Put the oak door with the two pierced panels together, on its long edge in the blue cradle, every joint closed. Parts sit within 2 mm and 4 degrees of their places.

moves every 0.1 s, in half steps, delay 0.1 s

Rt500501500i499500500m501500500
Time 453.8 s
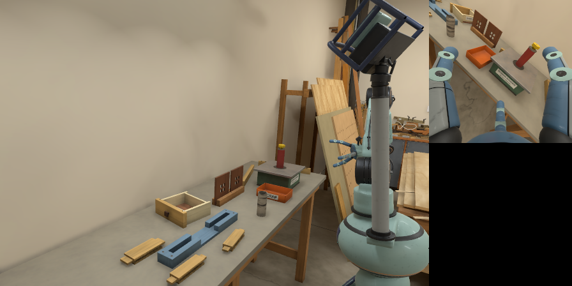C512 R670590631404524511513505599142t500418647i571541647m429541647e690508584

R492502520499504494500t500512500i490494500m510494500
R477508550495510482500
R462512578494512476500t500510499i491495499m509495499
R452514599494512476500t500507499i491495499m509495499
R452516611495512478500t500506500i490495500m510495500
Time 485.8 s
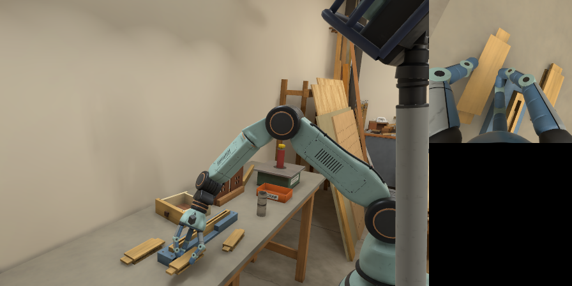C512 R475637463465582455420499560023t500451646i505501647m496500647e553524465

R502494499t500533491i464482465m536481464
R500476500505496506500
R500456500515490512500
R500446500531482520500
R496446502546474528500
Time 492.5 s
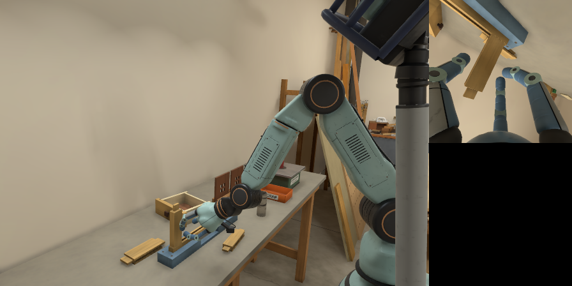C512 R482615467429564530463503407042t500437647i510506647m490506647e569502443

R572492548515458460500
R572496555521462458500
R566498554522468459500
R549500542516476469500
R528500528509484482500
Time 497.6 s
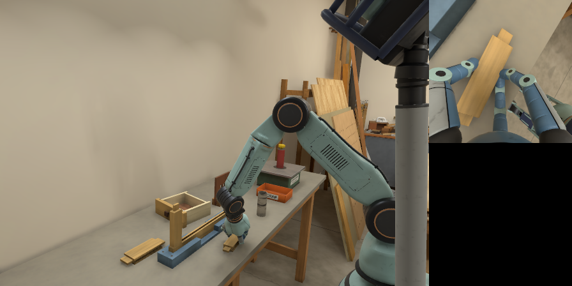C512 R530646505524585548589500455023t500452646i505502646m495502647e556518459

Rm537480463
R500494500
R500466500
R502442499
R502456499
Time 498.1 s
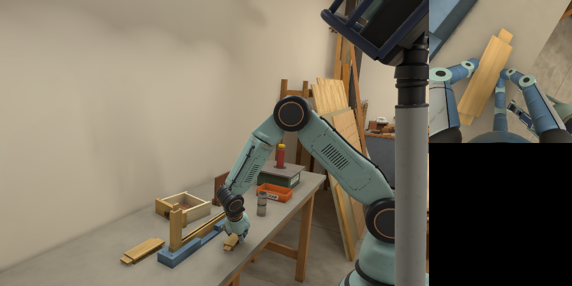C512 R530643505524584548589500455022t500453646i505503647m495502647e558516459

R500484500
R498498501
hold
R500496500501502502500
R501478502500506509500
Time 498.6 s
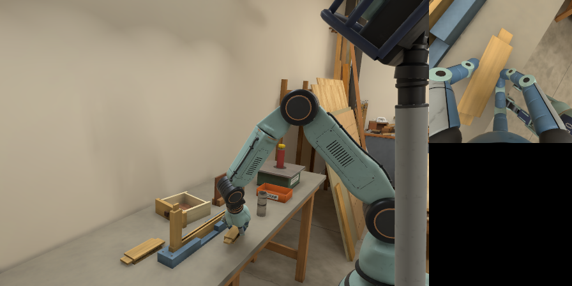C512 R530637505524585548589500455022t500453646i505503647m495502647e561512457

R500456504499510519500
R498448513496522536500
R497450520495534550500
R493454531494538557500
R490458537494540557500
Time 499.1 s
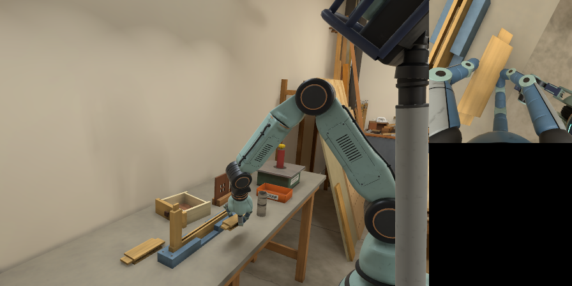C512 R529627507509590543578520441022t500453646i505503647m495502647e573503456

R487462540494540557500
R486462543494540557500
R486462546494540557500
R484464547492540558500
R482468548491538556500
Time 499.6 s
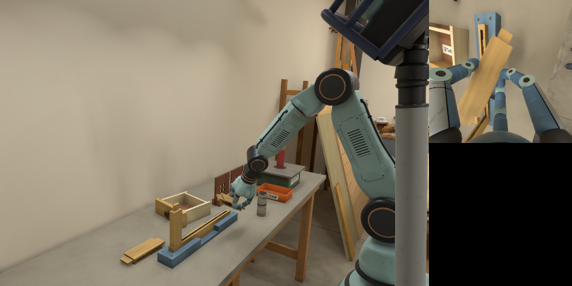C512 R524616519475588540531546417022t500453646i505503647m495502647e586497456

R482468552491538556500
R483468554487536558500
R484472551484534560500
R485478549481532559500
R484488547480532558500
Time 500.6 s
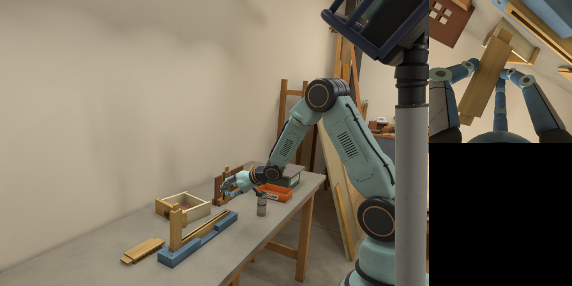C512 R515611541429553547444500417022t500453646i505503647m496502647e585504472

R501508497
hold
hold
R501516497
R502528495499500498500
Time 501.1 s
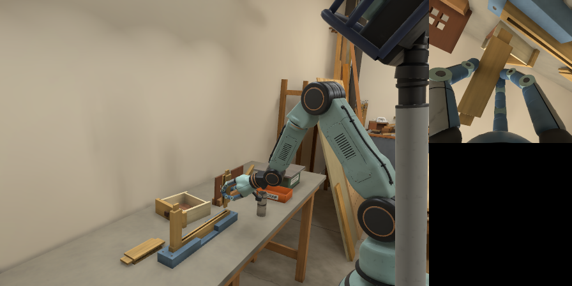C512 R515613541429552548444500417022t500453646i505503647m496502647e583506474

R501522497
hold
R502500499
hold
hold
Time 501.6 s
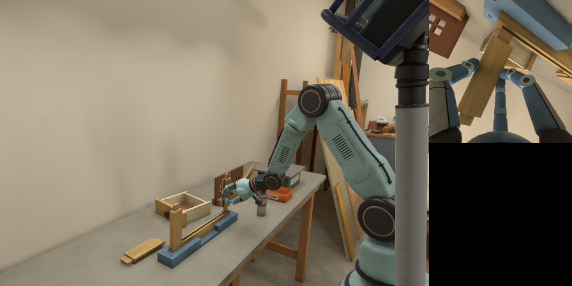C512 R515617541429552548444500417022t500453646i505503647m496502647e582508476

R500502500
R499504498
R499506498
R500510500
R500510500
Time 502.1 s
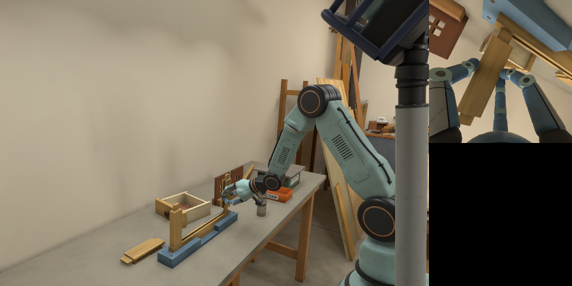C512 R515618541429552548444500417022t500453646i505503647m495502647e581508476

R500510500
R500510500
R500510500
R500510500
R500510500
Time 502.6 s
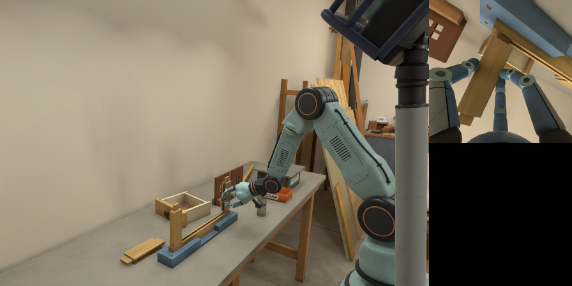C512 R515621541429553548444500417022t500453646i505503647m496502647e580510478

R500510500
R500510500
R500510500
R500510500
hold
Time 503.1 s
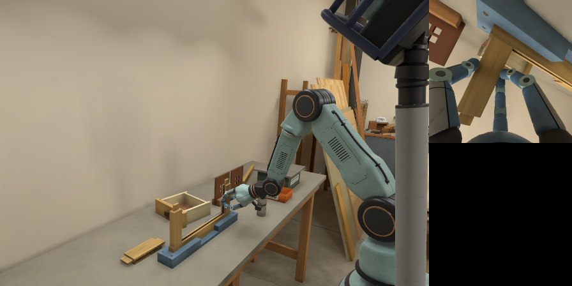C512 R515624541429552548444500417022t500453646i505503647m495502647e579512480

hold
R499506498497500499500
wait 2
Rt500508499i478487482m524487480
Rt500489502i506503500m494504500
R500506500t500488501
Rt500487501m496505500
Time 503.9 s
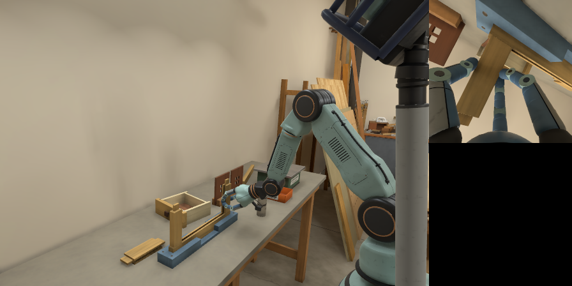C512 R515624540429552548444500417026t500449647i505502646m494501647e579512480

Rt500490501i503503501
Rt500493501i501501500
Rt500494501
Rt500493500
Rt500493500
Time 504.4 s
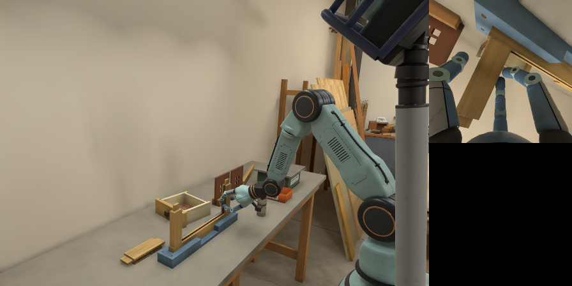C512 R515625541429553547444499417044t500433648i510506647m490506647e578512480

Rt500492499
Rt500492499
Rt500492498
R503498496t500494498
R510488481
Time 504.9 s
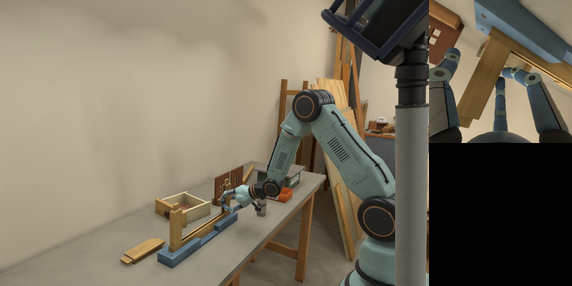C512 R515625541429553547444499417053t500420647i510506646m490506647e578512480

R523478461497502499500
R531468430484514499500
R530464401470526498500
R511472382458530497500
R486486372451530496500
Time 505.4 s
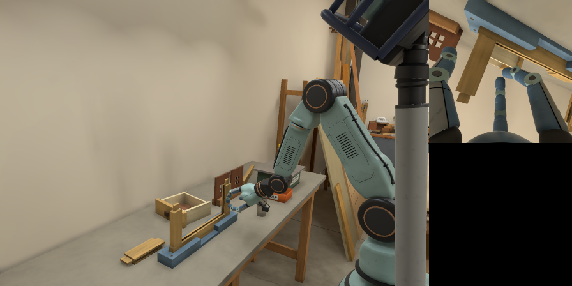C512 R521618526435559548436491424055t500417646i510506646m490506647e584502467

R461494374449528497500
R445496377447524498500
R433498384448520500500
R429498393453520500500
R442500419465514498500
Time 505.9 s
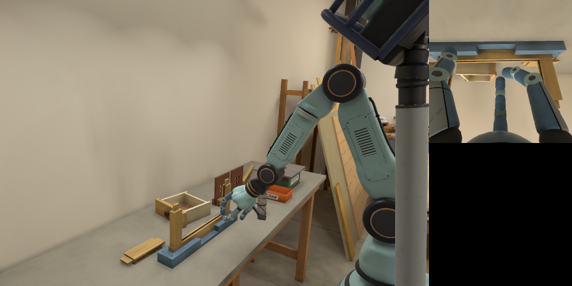C512 R512617493446579531420463453055t500417646i510506646m490506647e587495450

R460500449478508498500
R469500462486504498500
R472500463487504498500
R471500466487506498500
R472500467488508499500
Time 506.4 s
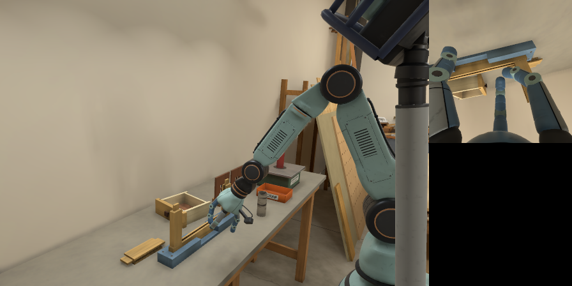C512 R501617478450585518415457470055t500417646i510506646m490506647e584496448

R467500463487508498500
R445500441479514495500
R416500417469522492500
R400502408463526490500
R395502410463526490500
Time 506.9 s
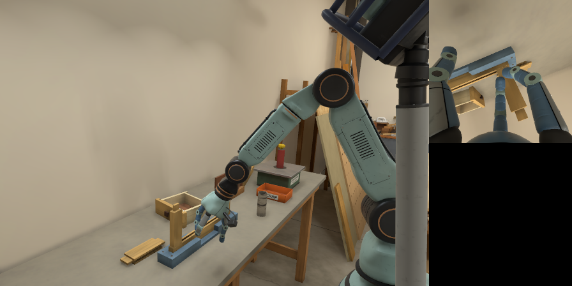C512 R488617464456589508410457489055t500417646i510506647m490506647e576499446

R391502417461526491500
R390502422458528493500
R385502427455530492500
R387502435455530492500
R390502444453528493500
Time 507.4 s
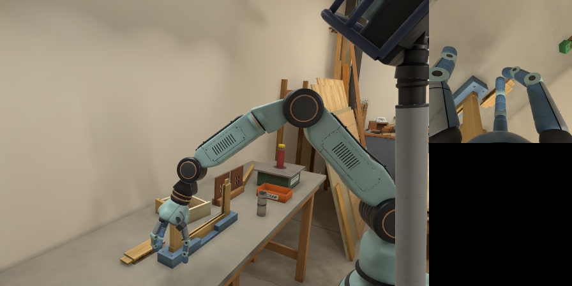C512 R459618441465593485409470528055t500417646i510506647m490506647e555514443

R396502455453526493500
R407502469453526493500
R425502481456524494500
R458502493471514497500
hold
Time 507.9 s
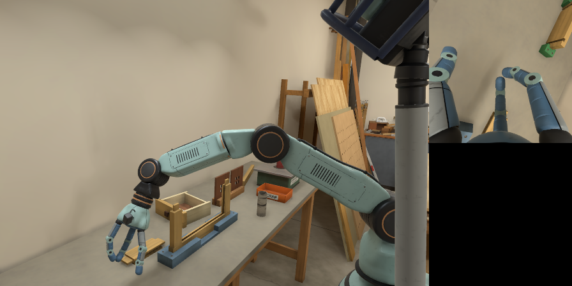C512 R434618428467584457418497557055t500417646i510506647m490506647e537538445

R498498501
hold
hold
B502497500
B505492500
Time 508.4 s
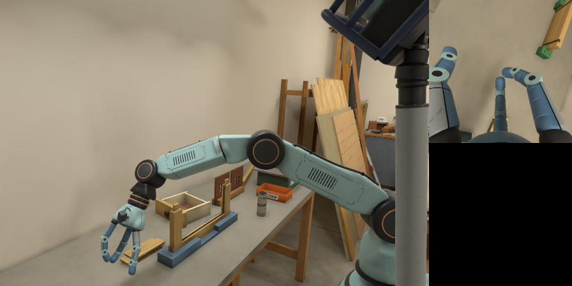C512 R432618428466582454419500559055t500417646i510506647m490506647e536541446

R500500504 B509486500
B513481501
B516477501
B518472501
B520469501
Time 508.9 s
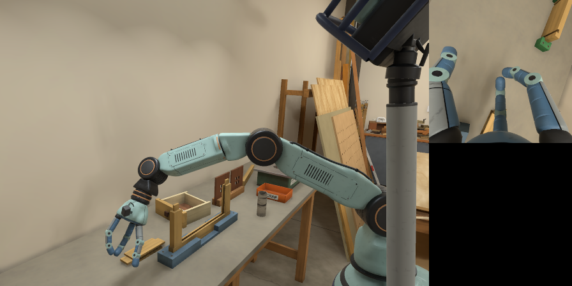C512 R432618437466582454419499558055t500417646i510506647m490506647e536541456

B521467501
B522465501
B523464501
B524465501
B523466501
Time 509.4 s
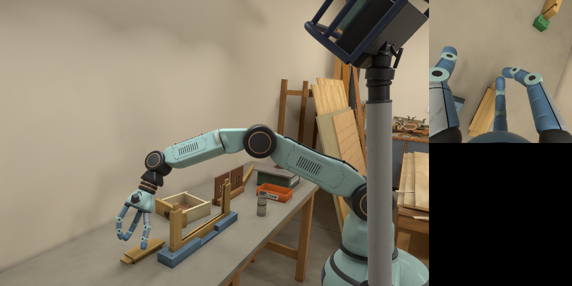C512 R433618458466582454419499558055t500417646i510506647m490506647e537541477

B521468501
B519470501
B517474501
B515478500
B512482500
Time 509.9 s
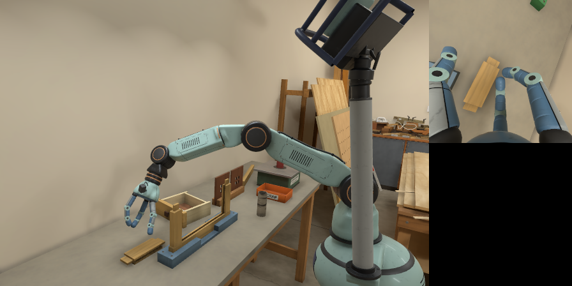C512 R433618479466582453418499558055t500417646i510506647m490506647e537541497

B508487500
B504493501
hold
hold
hold
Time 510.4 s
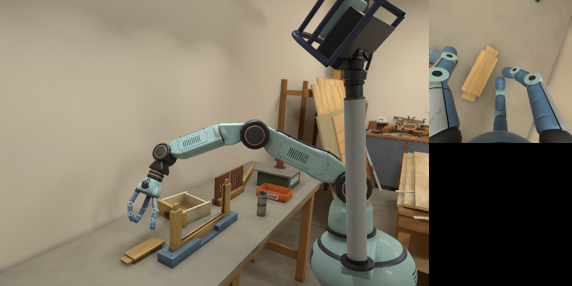C512 R433618485466582453418499558055t500417646i510506647m490506647e537541504

hold
hold
R496532505
R490560507499502498500
R492562506
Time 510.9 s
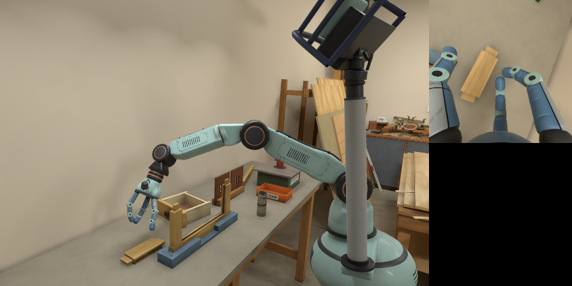C512 R433621485466582453418499558055t500417646i510506647m490506647e536543504

R496544502
R502522499
R502508499
hold
hold
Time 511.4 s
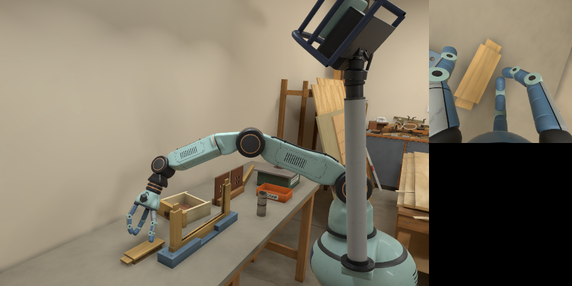C512 R432631486467582453419500558055t500417646i510506647m490506647e534549505

R500526504
R499552507501502502500
R499558507
R499550503
R500538500
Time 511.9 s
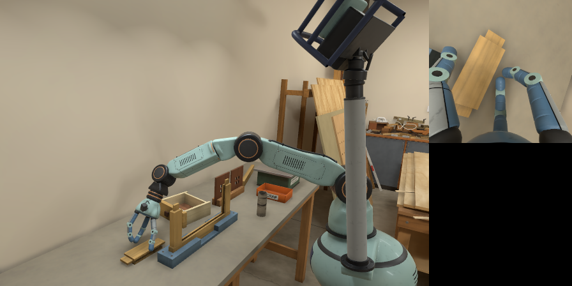C512 R432641487466582454419500559055t500417646i510506647m490506647e532553506

R500526500
R500512500
hold
hold
hold
Rt500517501i496498500m505497500
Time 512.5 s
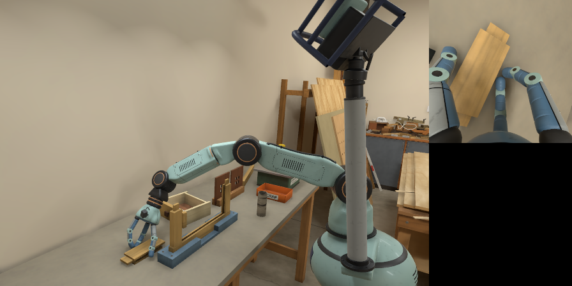C512 R432645487466582454419499559055t500417646i510506647m490506647e531557506

hold
Rt500515500i496497500m505497500
Rt500507499m502499499
Rt500516500i488493493m513493492
Rt500528498i475486480m526486479
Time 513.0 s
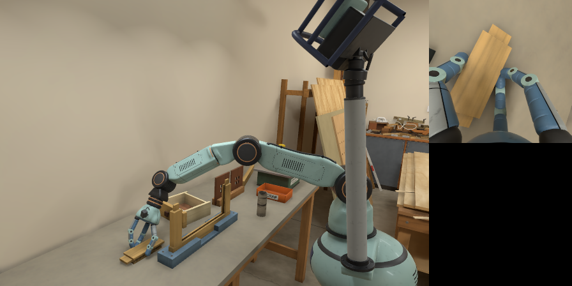C512 R432645487466582454419499559038t500435646i507504647m494503647e531557506

Rt500539495i466480466m535480465
Rt500538495i466480466m535479465
Rt500539494i465478466m536478465
Rt500539494
hold
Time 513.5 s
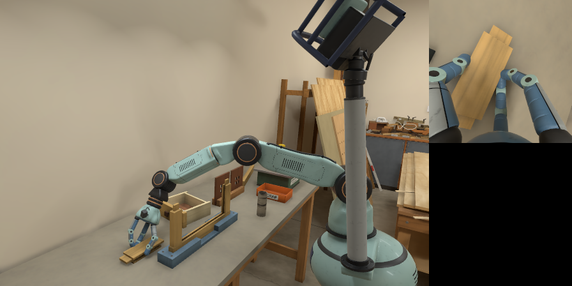C512 R432645487466582454419499559033t500439646i505505646m496504647e531557506

Ri465478465m536478464
hold
R501494502
R501466502
R500440500
R500452500
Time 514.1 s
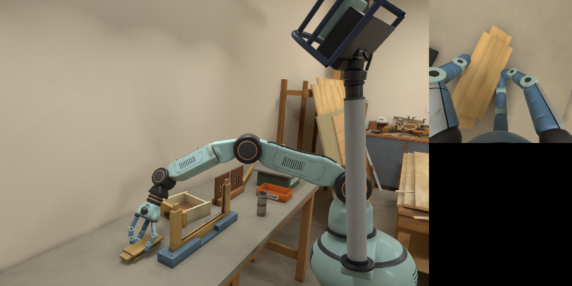C512 R432641487465582454419499559033t500439646i505505647m496504647e532555506

hold
hold
hold
R500476500502498504500
R499450503506496512500
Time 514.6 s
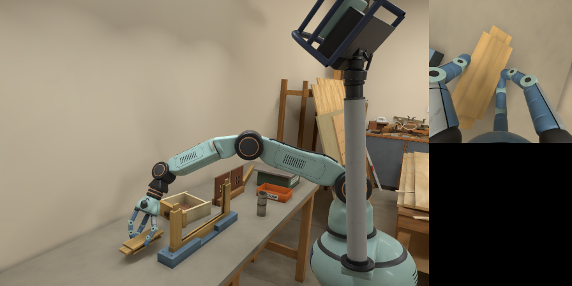C512 R432636487465582454419499559033t500439646i505505647m496504647e533551506

R497422506515490528500
R497406511526482541500
R504402516537480546500
R516410519545480547500
R533422521549482542500
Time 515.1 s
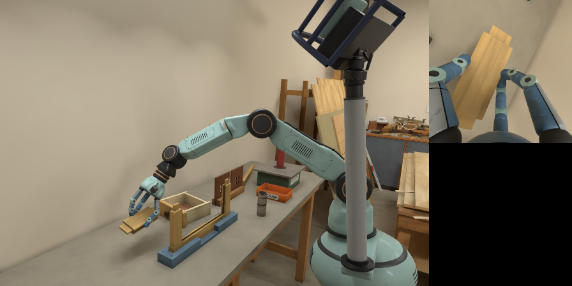C512 R431614491444576466419460543033t500439646i505505647m496504647e542531504

R545434522554482535500
R557448522561482527500
R567460521565484520500
R578474520564484514500
R584484519565482509500
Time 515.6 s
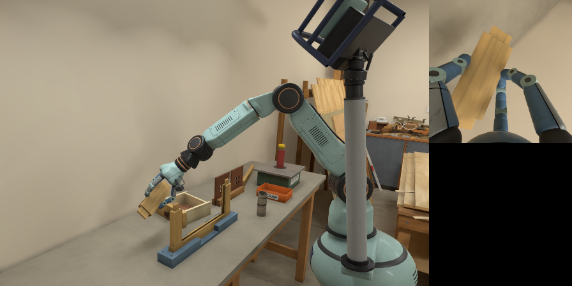C512 R445598498427568495432427497033t500439646i505504647m496504647e562508500

R592496520567482503500
R598506519569484498500
R599514516566484493500
R595520514565482486500
R589528510564482480500
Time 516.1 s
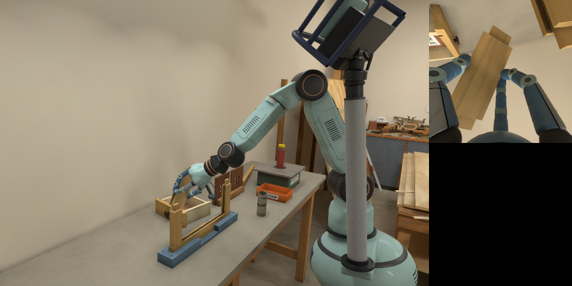C512 R471597504424561523438445444033t500439646i505504647m496504647e578497496

R585538508562484477500
R572548503558484472500
R553556502551486471500
R527554500531490482500
R508542498512496494500
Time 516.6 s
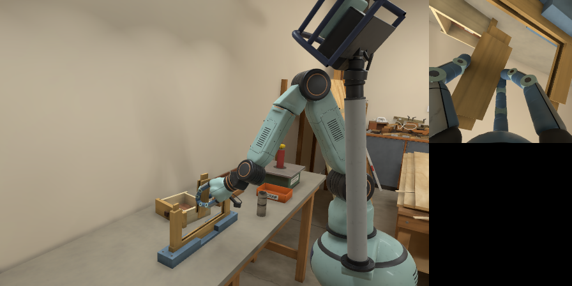C512 R490609507432559544443495418033t500439646i505504647m496504647e578497492

R501524497
hold
hold
hold
R502516499499502498500
R505528497498502496500
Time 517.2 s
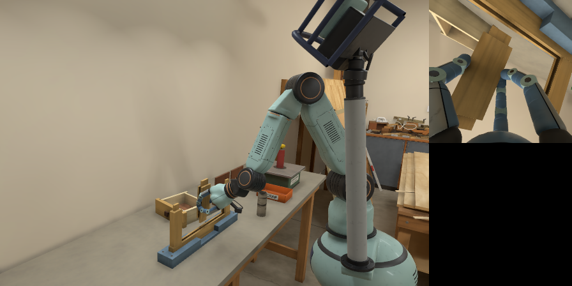C512 R491613506433559545444498417033t500439646i505504647m496504647e573500491

R503522496
hold
hold
hold
hold
R499502498502500499500
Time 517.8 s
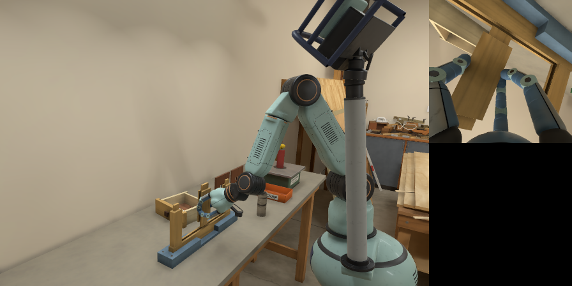C512 R491617506434560545443498418033t500439646i505504647m496504647e570502490

R499506498
R500510500
R500510500
R500508500
R500508500
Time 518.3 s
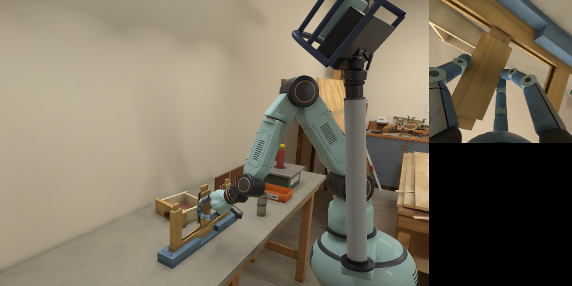C512 R491619506434560545443499418033t500439646i505504647m496504647e568503490

R500510500
R500512500
R500510500
R500510500
R500510500
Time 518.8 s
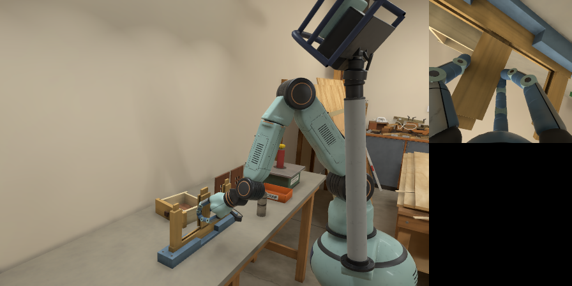C512 R491622506434560545443499418033t500439646i505504647m496504647e566504489

R500510500
R500510500
R500508500
hold
R500500500
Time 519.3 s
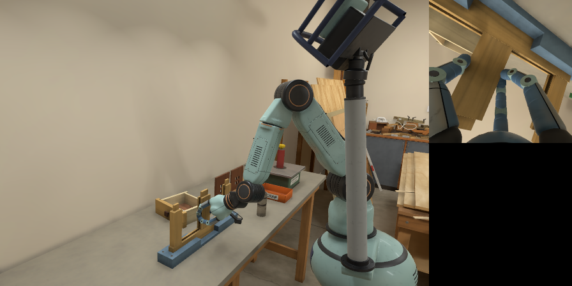C512 R491624506434560545443499418033t500439646i505504647m496504647e564506489

hold
hold
hold
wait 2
Rt500496501i492494493m510493491
Rt500496502i505501500m494502500
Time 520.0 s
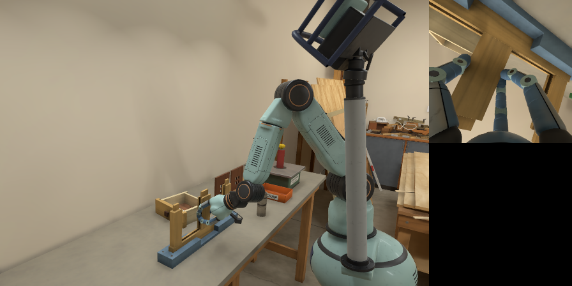C512 R491624506434560545443499418033t500439646i505504647m496504647e564506489

Rt500498502
Rt500499503i504502501
Rt500496501i504501501
Rt500491500i504501501
Rt500488498
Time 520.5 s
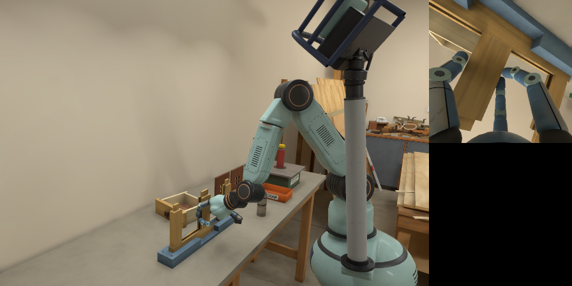C512 R491624506434560545443499418045t500432649i511506647m490506647e564506489

Rt500488497i500499500
Rt500488496i498499499
Rt500491497
hold
hold
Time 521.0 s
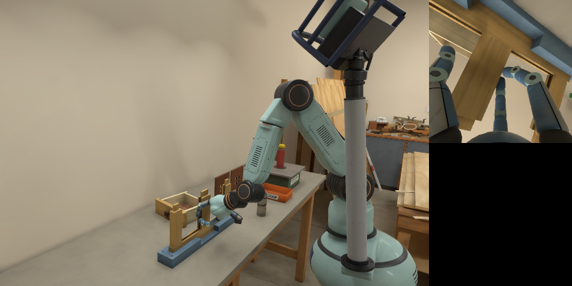C512 R491624506434560545443499418058t500413644i511506647m490506647e564506489

R510486484
R524472467498504501500
R544460464488516508500t500501501
R559456471476528515500t500502501
R569462498470542520500t500503501
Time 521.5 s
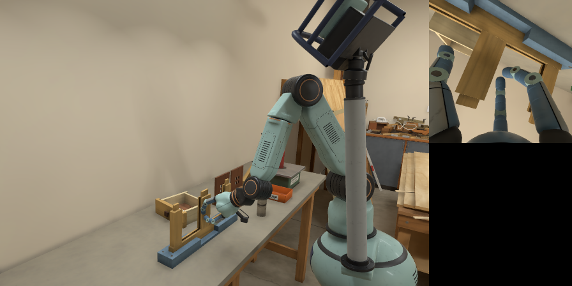C512 R498617499435560547437492423058t500413645i511506646m490506647e570502487

R569470529467554524500t500503501
R564476550468560526500
R558478560472560524500
R552480565474562525500
R549480572477564525500
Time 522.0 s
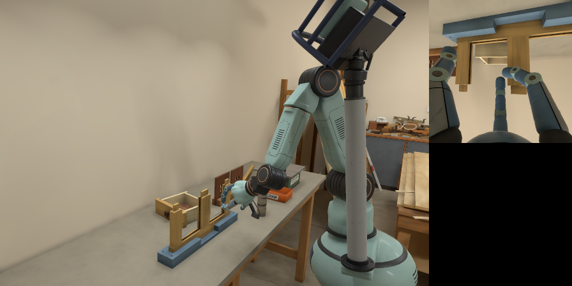C512 R516609510448562559415458469056t500416646i511506646m490506647e584494490

R543482574481562528500
R539482575483562529500
R534482575485564528500
R531482576488564529500
R529484577491562530500
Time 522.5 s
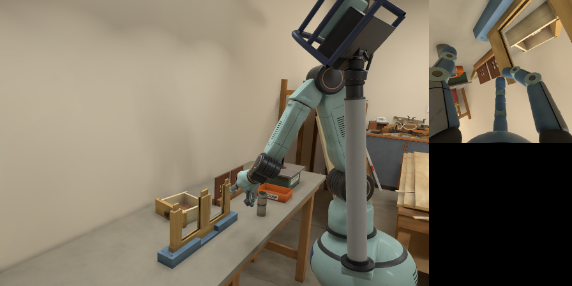C512 R527604531471563572428436527056t500416646i511506646m490506647e591492495

R527484578491562530500
R525484579493562531500
R524484580496562531500
R521486579497562533500
R519486580499562532500
